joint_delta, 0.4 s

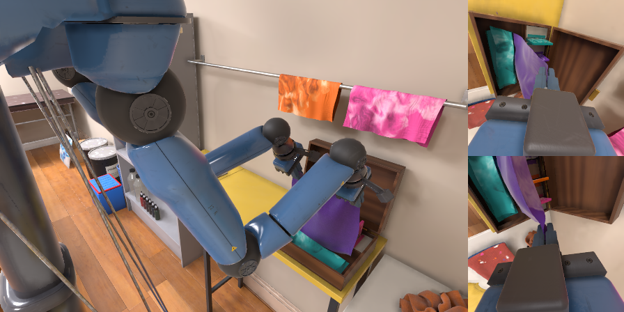R joints 12 18 111 9 -95 -103, 615 -290 251, 57 5 -82, 82 8 57, 6. L joints -39 29 92 -24 -94 127, 597 -91 250, 57 5 -82, 81 7 58, 6. Torso joints 795. Base. Camera -41 -569 693, 55 71 -44, 79 -61 1

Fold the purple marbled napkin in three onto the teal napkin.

R513440539506519487501 L474453532489505526494 B500500500
